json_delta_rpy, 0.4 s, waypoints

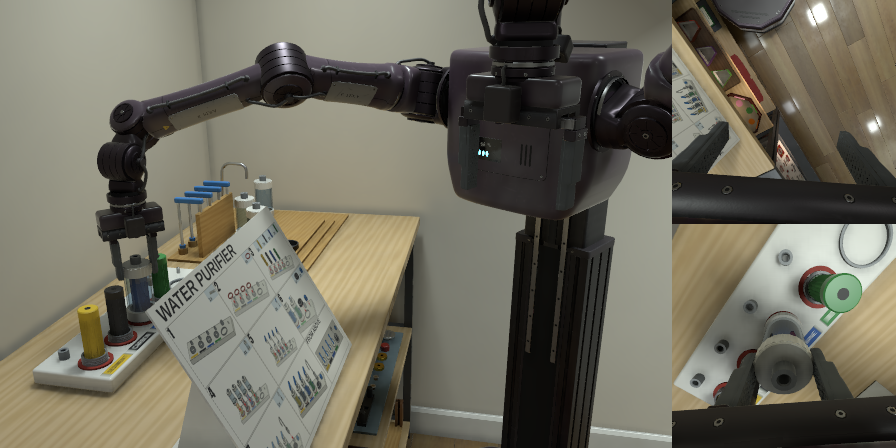R 600 -480 914, 0 1 -100, -98 21 0, 52. L 462 222 1178, 0 0 -100, 0 100 0, 110. Base. Camera 1057 583 1363, -64 -70 -32, -74 68 -2

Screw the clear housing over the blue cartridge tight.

{"right": {"position": {"x": 0.7, "y": -1.9, "z": -0.2}, "rotation": {"roll": -0.2, "pitch": 0.1, "yaw": -28.2}, "grip": 0.61}, "left": {"position": {"x": -0.3, "y": -0.5, "z": -0.1}}}
